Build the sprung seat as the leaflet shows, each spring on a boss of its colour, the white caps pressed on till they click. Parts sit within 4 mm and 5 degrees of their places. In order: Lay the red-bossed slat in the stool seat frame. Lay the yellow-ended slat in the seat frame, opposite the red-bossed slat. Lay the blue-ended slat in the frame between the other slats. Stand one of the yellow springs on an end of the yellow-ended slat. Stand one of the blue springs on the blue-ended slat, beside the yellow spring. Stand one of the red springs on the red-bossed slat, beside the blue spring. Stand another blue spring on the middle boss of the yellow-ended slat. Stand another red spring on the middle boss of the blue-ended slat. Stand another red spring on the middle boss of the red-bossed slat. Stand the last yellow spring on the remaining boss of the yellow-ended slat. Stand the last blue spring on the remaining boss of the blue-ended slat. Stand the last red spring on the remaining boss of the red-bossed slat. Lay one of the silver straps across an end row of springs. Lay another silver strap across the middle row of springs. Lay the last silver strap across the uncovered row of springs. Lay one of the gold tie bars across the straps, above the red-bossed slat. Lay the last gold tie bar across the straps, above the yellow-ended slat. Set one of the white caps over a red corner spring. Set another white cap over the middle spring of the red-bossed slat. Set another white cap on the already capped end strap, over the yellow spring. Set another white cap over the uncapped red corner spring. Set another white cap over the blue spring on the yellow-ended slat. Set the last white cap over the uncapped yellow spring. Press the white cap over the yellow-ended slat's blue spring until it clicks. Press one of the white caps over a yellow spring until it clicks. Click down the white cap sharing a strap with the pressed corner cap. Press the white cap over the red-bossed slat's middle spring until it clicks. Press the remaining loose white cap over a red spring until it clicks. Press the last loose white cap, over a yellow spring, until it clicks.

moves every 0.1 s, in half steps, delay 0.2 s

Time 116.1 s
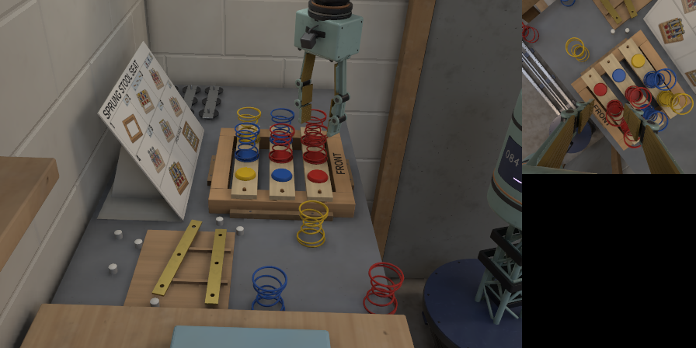C533 R536636512500600500430500571075e609461529

R490508388
R490508388
R489508391
R489512397
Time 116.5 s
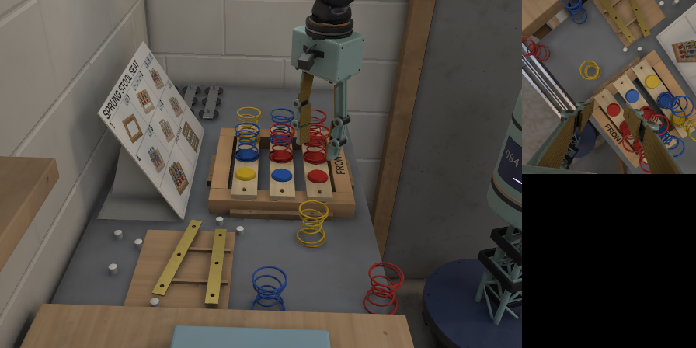C533 R534637489500600501430499571075e607466516

R491518409
R493536436
R497552463
R497548486
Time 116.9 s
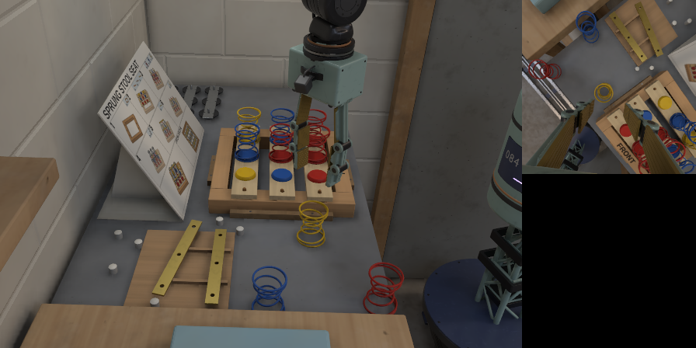C533 R531641467501600502430499571075e604472504

R499534496
R501518502
R500510500
R500504500
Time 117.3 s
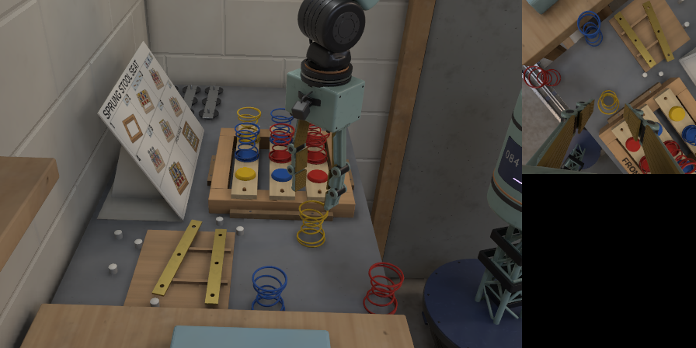C533 R531649465500600500430500571075e600476502

hold
hold
hold
R500514500
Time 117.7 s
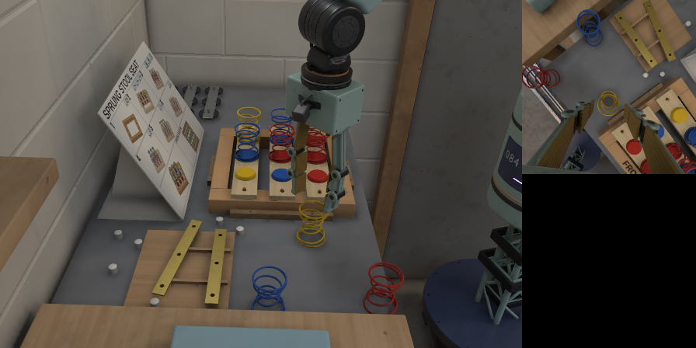C533 R531650465500600500430500571075e600476502

R500528500
R500536500
R500532500
R500520500
